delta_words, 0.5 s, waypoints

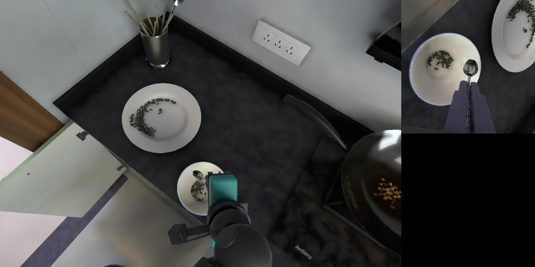R 61 540 104, -5 86 51, -6 -51 86, 5. Camera 676, 6 91 40, 100 -7 0

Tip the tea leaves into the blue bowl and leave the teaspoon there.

R left 57 up 5 away 105 cw 1 tipleft 9 close 5
